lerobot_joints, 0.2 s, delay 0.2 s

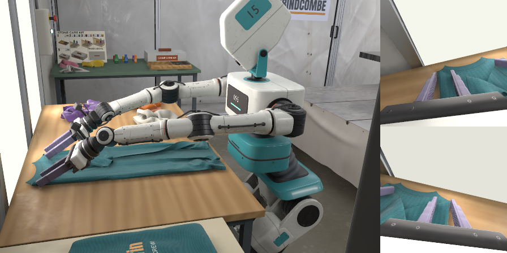R joints 89 4 -105 29 -109 29 38, 853 -109 24, 83 10 -54, 12 -99 0, 43. L joints 91 0 -119 24 -90 26 33, 855 99 20, 83 -12 -55, -13 -99 1, 46. Torso joints 193. Base. Camera 688 1273 606, -26 -91 -34, -96 26 3
{"right_j1.pos": 88.7, "right_j2.pos": 3.8, "right_j3.pos": -105.3, "right_j4.pos": 29.3, "right_j5.pos": -108.7, "right_j6.pos": 29.3, "right_j7.pos": 37.7, "right_grip.pos": 34, "left_j1.pos": 90.6, "left_j2.pos": -0.3, "left_j3.pos": -119.2, "left_j4.pos": 24.4, "left_j5.pos": -90.3, "left_j6.pos": 25.7, "left_j7.pos": 33.4, "left_grip.pos": 36, "t1.pos": 192.7, "forward.pos": 0.0, "left.pos": 0.0, "turn_left.pos": 0.0}

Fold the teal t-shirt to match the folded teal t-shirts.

{"right_j1.pos": 87.6, "right_j2.pos": 2.9, "right_j3.pos": -105.1, "right_j4.pos": 27.5, "right_j5.pos": -108.3, "right_j6.pos": 28.6, "right_j7.pos": 36.6, "right_grip.pos": 34, "left_j1.pos": 89.6, "left_j2.pos": -1.0, "left_j3.pos": -118.5, "left_j4.pos": 22.7, "left_j5.pos": -89.5, "left_j6.pos": 25.8, "left_j7.pos": 31.6, "left_grip.pos": 36, "t1.pos": 192.4, "forward.pos": -0.1, "left.pos": -0.1, "turn_left.pos": 0.0}
